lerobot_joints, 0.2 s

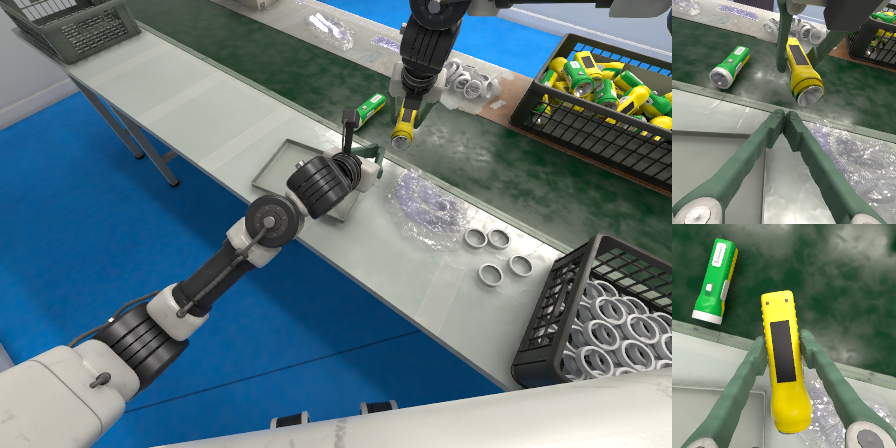R joints 133 21 -112 77 -69 -11 -12, 759 -251 118, 37 -15 -92, -38 -93 0, 36. L joints 64 1 -53 96 -5 -54 -149, 658 -156 117, 69 -56 -45, -63 -78 1, 0. Torso joints 351. Camera 213 -9 575, 51 -7 -86, -13 -99 0
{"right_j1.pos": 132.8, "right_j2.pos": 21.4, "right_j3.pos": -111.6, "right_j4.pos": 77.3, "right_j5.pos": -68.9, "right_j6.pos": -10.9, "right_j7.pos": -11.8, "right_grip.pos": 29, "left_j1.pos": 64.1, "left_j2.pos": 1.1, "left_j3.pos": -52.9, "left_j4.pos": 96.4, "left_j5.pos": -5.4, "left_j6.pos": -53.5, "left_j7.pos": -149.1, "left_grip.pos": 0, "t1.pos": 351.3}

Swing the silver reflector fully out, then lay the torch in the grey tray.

{"right_j1.pos": 132.8, "right_j2.pos": 21.4, "right_j3.pos": -111.6, "right_j4.pos": 77.2, "right_j5.pos": -68.9, "right_j6.pos": -10.8, "right_j7.pos": -11.8, "right_grip.pos": 15, "left_j1.pos": 65.9, "left_j2.pos": 0.0, "left_j3.pos": -53.4, "left_j4.pos": 92.4, "left_j5.pos": -4.6, "left_j6.pos": -50.8, "left_j7.pos": -149.4, "left_grip.pos": 0, "t1.pos": 351.3}
